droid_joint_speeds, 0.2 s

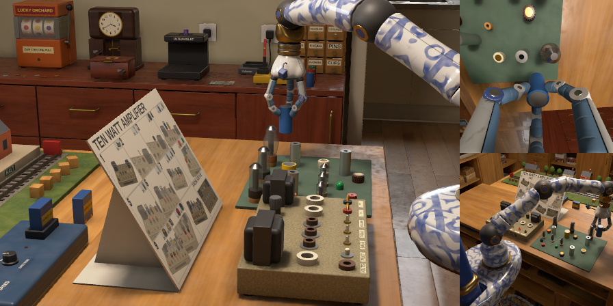R joints 24 56 -40 51 32 81 -21, 529 -396 145, 1 -1 -100, 84 -54 2, 28, tips 0 -20 146, 20 12 146, -20 12 146. Torso joints 507. Base. Camera 341 1435 594, 17 -94 -30, -98 -18 0

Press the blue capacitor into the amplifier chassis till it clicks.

[-0.52, -0.62, -0.11, 0.93, -0.19, -0.24, 0.02, 0.90, 0.000, 0.000, 0.000, 0.000, 0.000, 0.000, 0.000, 0.000, 0.000, 0.000, 0.000, 0.000, 0.00]
